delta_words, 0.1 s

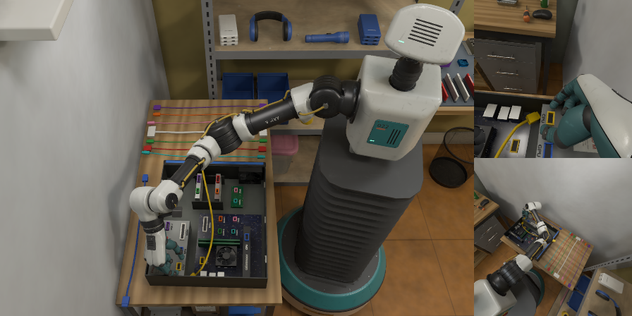R -174 1120 440, 47 88 -4, -27 10 -96, 17, tips 15 24 124, 15 70 126, 6 43 74, -10 40 66, -22 39 59. Base. Camera 1215, 0 81 59, 100 0 0

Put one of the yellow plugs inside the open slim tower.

R left 2 up 13 near 1 tipnear 2 ccw 7 tipleft 1 open 1t500500500i500500500m500500500r500500499l500500499 B500500500
